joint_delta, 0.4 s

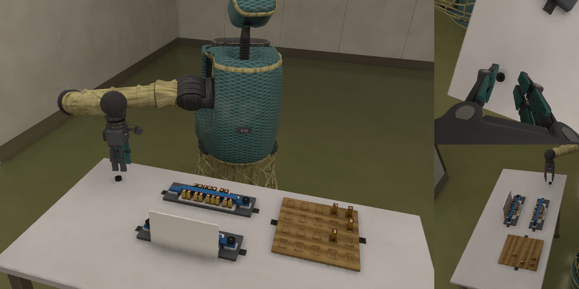R joints 148 98 51 135 99 107 -41, 438 -467 963, 1 2 -100, 99 -13 1, 41. Torso joints 544. Base. Camera 1622 -180 1703, -87 4 -49, 4 100 2

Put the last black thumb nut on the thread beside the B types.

R466554526494455528397500 B500500500
